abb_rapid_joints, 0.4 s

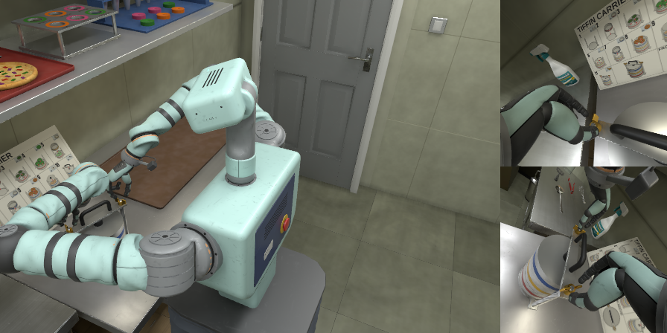R joints 99 59 -104 114 -115 35 -153, 452 -87 1074, 0 0 -100, 64 77 0, 11, tips 13 23 104, 12 56 105, 5 37 62. L joints 83 41 -79 106 88 -114 158, 499 80 1075, 8 -12 -99, -82 -57 0, 11, tips 13 -23 105, 13 -56 105, 6 -37 62. Torso joints 361. Base. Camera -297 647 1884, 33 -75 -57, -91 -42 4
T_ROB_R: MoveAbsJ [98.8,59.5,-104.0,114.2,-115.0,34.8,-152.9], vmax, fine, tool0;
T_ROB_R: g_MoveTo 10.9;
T_ROB_R: Set_thumb [12.7,23.0,104.4];
T_ROB_R: Set_index [12.4,56.0,105.4];
T_ROB_R: Set_middle [5.2,36.9,61.9];
T_ROB_L: MoveAbsJ [83.2,40.7,-79.2,105.8,88.3,-113.9,158.4], vmax, fine, tool0;
T_ROB_L: g_MoveTo 11.2;
T_ROB_L: Set_thumb [12.7,-22.5,104.6];
T_ROB_L: Set_index [12.6,-56.2,105.1];
T_ROB_L: Set_middle [5.6,-36.5,62.3];
Set_torso [360.6];
Set_base [0.0,0.0,0.0];

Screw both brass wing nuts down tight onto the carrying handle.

T_ROB_R: MoveAbsJ [98.1,59.1,-104.1,113.8,-115.8,34.6,-152.3], vmax, fine, tool0;
T_ROB_R: g_MoveTo 10.7;
T_ROB_R: Set_thumb [13.0,22.8,104.3];
T_ROB_R: Set_index [12.8,56.4,105.2];
T_ROB_R: Set_middle [5.1,36.9,62.0];
T_ROB_L: MoveAbsJ [82.7,40.4,-79.5,105.4,87.8,-113.7,158.2], vmax, fine, tool0;
T_ROB_L: g_MoveTo 10.9;
T_ROB_L: Set_thumb [12.8,-22.5,104.7];
T_ROB_L: Set_index [12.5,-56.3,105.1];
T_ROB_L: Set_middle [5.5,-36.6,61.4];
Set_base [0.1,-0.1,0.0];
